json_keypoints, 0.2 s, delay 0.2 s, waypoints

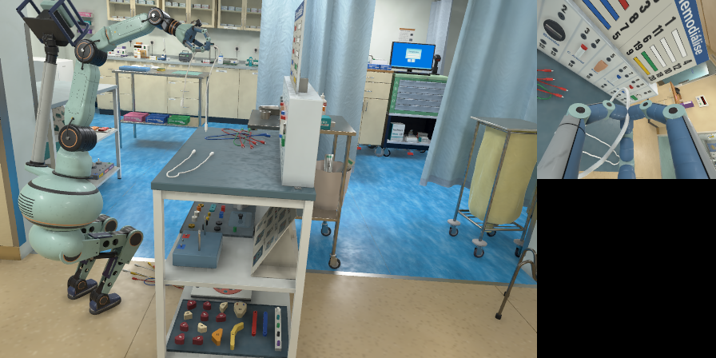R 283 -500 1281, 24 -89 -39, -84 -39 37, 0, tips 0 -7 133, 6 5 133, -4 3 133. Base. Camera -1008 -1672 1336, 79 51 -33, 56 -82 7
{"arm": {"points": [254.0, -392.9, 1327.9, 291.2, -495.9, 1277.7, 274.3, -503.7, 1285.2], "thumb": [0.0, -6.7, 132.9], "index": [6.4, 5.5, 133.5], "middle": [-4.2, 2.9, 132.7]}, "base": [0.0, 0.0, 0.000]}

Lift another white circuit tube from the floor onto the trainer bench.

{"arm": {"points": [243.7, -406.9, 1323.9, 277.2, -511.2, 1273.9, 260.1, -518.4, 1281.5], "thumb": [0.0, 1.9, 127.0], "index": [-5.0, -2.3, 123.7], "middle": [6.8, -4.0, 123.4]}, "base": [0.4, 0.0, 0.001]}
